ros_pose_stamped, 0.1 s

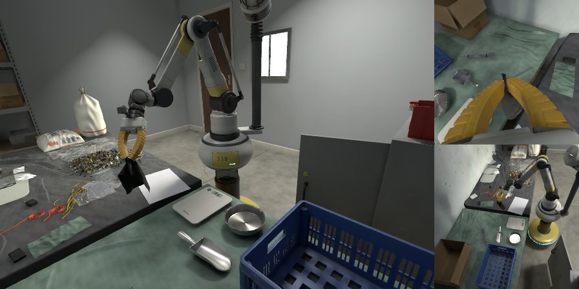R 512 -349 269, 69 -1 -73, -1 -100 0, 1. Camera 1204 13 565, -94 -5 -34, -3 100 -6
pose: {position: {x: 0.5116, y: -0.3486, z: 0.2691}, orientation: {x: 0.929, y: -0.004, z: 0.369, w: 0.004}}
gripper: {position: 0.0013}

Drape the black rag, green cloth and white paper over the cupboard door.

pose: {position: {x: 0.5164, y: -0.2949, z: 0.2815}, orientation: {x: 0.926, y: 0.053, z: 0.372, w: -0.024}}
gripper: {position: 0.0047}
